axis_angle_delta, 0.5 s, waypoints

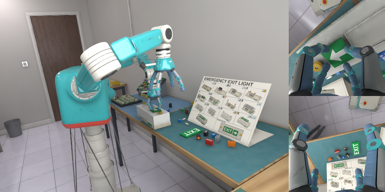R 383 -395 311, 0 1 -100, 64 77 1, 126, tips 0 -73 123, 72 0 123, 0 72 123, -72 0 123. L 401 -10 110, 0 0 -100, -42 91 0, 44, tips 0 29 123, 28 0 123, 0 -29 123, -29 0 123. Base. Camera 190 -1153 486, 13 96 -25, 98 -16 -11

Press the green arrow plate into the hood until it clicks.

right position: 0.0 0.0 0.0
left position: -0.1 0.0 -0.5; gripper: 1.7; thumb: 0.0 -0.7 -0.1; index: -0.9 0.0 -0.3; middle: 0.0 1.0 -0.3; ring: 1.1 0.0 -0.3
base: 0.0 0.0 0.0
